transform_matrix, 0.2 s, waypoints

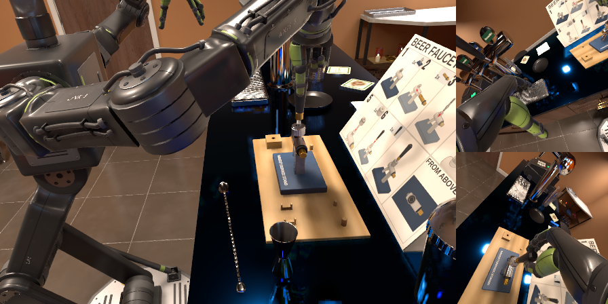R 545 -159 1171, -1 -1 -100, 33 94 -1, 20, tips 15 29 124, 24 63 125, 6 64 126, -10 40 66, -21 39 60. L 322 261 1250, 0 0 -100, -100 0 0, 96, tips 15 12 123, 21 -106 124, 4 -106 125, -13 -107 122, -28 -104 102. Base. Camera 329 -750 1406, 8 85 -53, 99 -14 -8
right matrix: -0.943 0.332 -0.008 0.545 0.332 0.943 -0.008 -0.159 0.004 -0.010 -1.000 1.171; gripper: 0.020; thumb: 0.015 0.029 0.124; index: 0.024 0.063 0.125; middle: 0.006 0.064 0.126; ring: -0.010 0.040 0.066; little: -0.021 0.039 0.060
left matrix: 0.001 -1.000 -0.003 0.322 -1.000 -0.001 -0.003 0.261 0.003 0.003 -1.000 1.250; gripper: 0.096; thumb: 0.015 0.012 0.123; index: 0.021 -0.106 0.124; middle: 0.004 -0.106 0.125; ring: -0.013 -0.107 0.122; little: -0.028 -0.104 0.102
base: 0.000 0.000 0.000

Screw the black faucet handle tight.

right matrix: -0.715 0.700 -0.005 0.543 0.700 0.715 0.002 -0.159 0.005 -0.002 -1.000 1.171; gripper: 0.003; thumb: 0.017 0.042 0.120; index: 0.023 0.059 0.123; middle: 0.006 0.058 0.123; ring: -0.010 0.040 0.063; little: -0.020 0.039 0.057
left matrix: 0.001 -1.000 -0.003 0.322 -1.000 -0.001 -0.004 0.261 0.004 0.003 -1.000 1.250
